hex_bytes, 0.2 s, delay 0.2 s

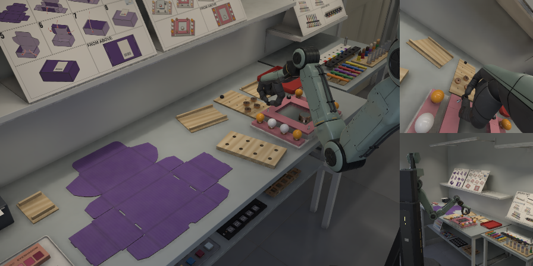R 251 751 1284, -1 100 2, -57 -2 82, 3, tips 22 39 129, 25 69 131, 8 53 79, -13 51 70. Base. Camera 1623, -1 57 82, 100 2 0

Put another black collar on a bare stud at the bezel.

7FF801832800800800FED800800800800800800800800800800800800800800800
